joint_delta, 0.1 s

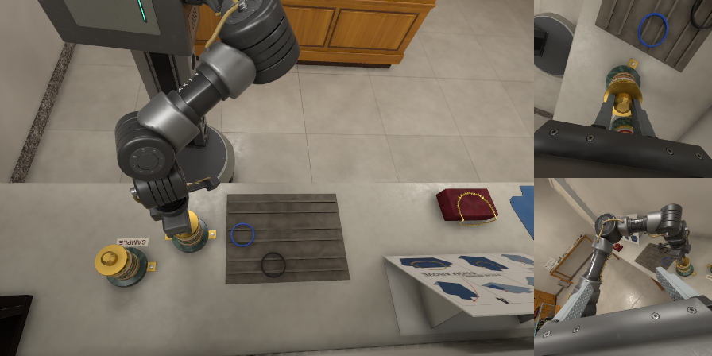R joints 116 20 -47 131 -66 2 -6, 329 64 515, 22 88 -42, 83 -39 -39, 110. L joints 111 21 -125 85 -65 22 81, 595 229 122, 0 0 -100, 95 32 0, 29. Torso joints 735. Base. Camera 790 378 765, -45 6 -89, -5 99 9

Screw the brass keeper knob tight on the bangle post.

R500500500499500500499500 L506496486502512507226492 B500500500
